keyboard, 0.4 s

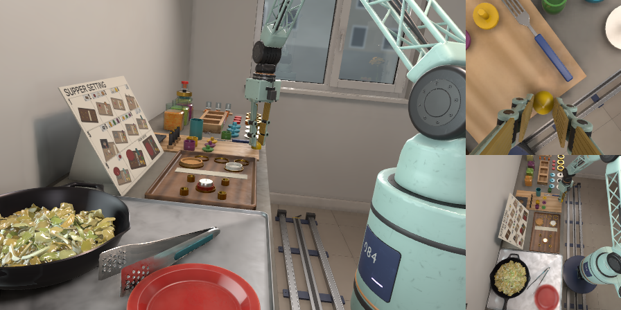R 129 340 1403, 0 100 0, 76 0 65, 36. Base. Camera 385, 2 28 96, 100 -9 0

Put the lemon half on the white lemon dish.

> a3 r16 s7 x3
